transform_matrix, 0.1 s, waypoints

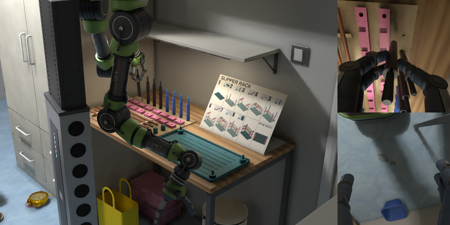R 153 -406 -21, 0 0 -100, 100 0 0, 126, tips 0 -75 146, 12 74 147, -12 74 147. L 472 651 161, 2 0 -100, 98 22 2, 9, tips 0 12 145, 12 -14 147, -12 -12 146. Base. Camera -502 -1652 1007, 42 82 -39, 89 -45 0
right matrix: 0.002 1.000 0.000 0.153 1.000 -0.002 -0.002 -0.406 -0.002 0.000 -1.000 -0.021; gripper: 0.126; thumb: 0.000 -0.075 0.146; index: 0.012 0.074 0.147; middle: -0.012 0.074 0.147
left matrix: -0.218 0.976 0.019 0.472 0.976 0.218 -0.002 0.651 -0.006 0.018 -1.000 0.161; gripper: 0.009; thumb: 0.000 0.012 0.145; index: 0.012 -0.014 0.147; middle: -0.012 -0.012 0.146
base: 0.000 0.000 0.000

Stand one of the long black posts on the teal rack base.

right matrix: 0.000 1.000 0.006 0.152 1.000 0.000 0.003 -0.406 0.003 0.006 -1.000 -0.021
left matrix: -0.119 0.993 0.027 0.446 0.993 0.119 -0.005 0.591 -0.009 0.027 -1.000 0.177; gripper: 0.000; thumb: 0.000 -0.001 0.139; index: 0.012 -0.001 0.142; middle: -0.012 -0.002 0.142
